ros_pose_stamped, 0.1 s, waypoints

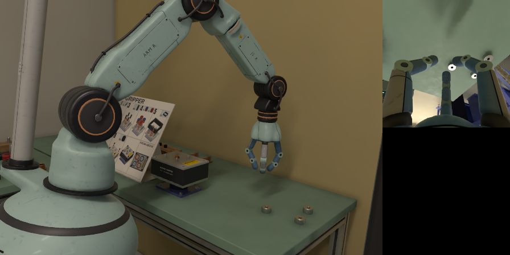R 487 -152 112, 1 0 -100, 0 -100 0, 30, tips 0 -26 145, 19 11 144, -19 11 144. Base. Camera -478 -728 472, 72 66 -22, 68 -73 5
pose: {position: {x: 0.4871, y: -0.1519, z: 0.1125}, orientation: {x: 1.000, y: 0.001, z: 0.004, w: 0.000}}
gripper: {position: 0.0301}
thumb: {thumb_x: 0.0000, thumb_y: -0.0261, thumb_z: 0.1451}
index: {index_x: 0.0186, index_y: 0.0108, index_z: 0.1444}
middle: {middle_x: -0.0185, middle_y: 0.0109, middle_z: 0.1444}
base: {forward: 0.0000, left: 0.0000, turn_left: 0.000}

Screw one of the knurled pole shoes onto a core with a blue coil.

pose: {position: {x: 0.4922, y: -0.1666, z: 0.1107}, orientation: {x: 1.000, y: -0.004, z: 0.004, w: 0.000}}
gripper: {position: 0.0421}
thumb: {thumb_x: 0.0000, thumb_y: -0.0298, thumb_z: 0.1474}
index: {index_x: 0.0254, index_y: 0.0144, index_z: 0.1469}
middle: {middle_x: -0.0253, middle_y: 0.0147, middle_z: 0.1470}
base: {forward: -0.0003, left: -0.0008, turn_left: 0.000}
